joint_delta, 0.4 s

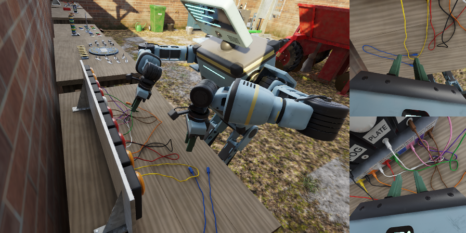R joints 114 27 -89 106 -116 92 -81, 545 -99 168, 42 -10 -90, -34 -94 -6, 32. L joints 142 59 -110 114 -78 84 -153, 467 291 226, 8 -3 -100, -42 -91 0, 32. Torso joints 424. Base. Camera 782 683 686, -43 -70 -57, -88 47 9

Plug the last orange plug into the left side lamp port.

R498649530565561538546500 L500500500500500500501500 B500500500
